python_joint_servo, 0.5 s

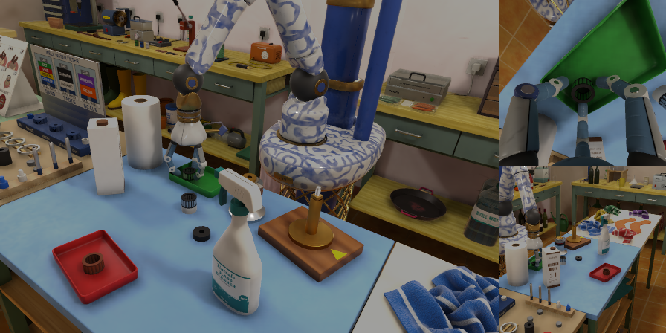R joints 23 24 -5 125 5 31 -51, 387 -170 24, 1 0 -100, 95 32 1, 48, tips 0 -33 146, 28 16 146, -28 16 146. Torso joints 440. Base. Camera 1020 428 502, -75 -48 -47, -56 82 6
arm.servo_j([0.409, 0.426, -0.085, 2.183, 0.081, 0.532, -0.888])
arm.gripper.move(0.048)
arm.move_thumb(0.000, -0.033, 0.146)
arm.move_index(0.028, 0.016, 0.146)
arm.move_middle(-0.028, 0.016, 0.146)
torso.move(0.440)
base.move(0.000, 0.000, 0.000)

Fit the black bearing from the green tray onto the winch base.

arm.gripper.move(0.032)
arm.move_thumb(0.000, -0.023, 0.146)
arm.move_index(0.020, 0.012, 0.146)
arm.move_middle(-0.021, 0.012, 0.146)
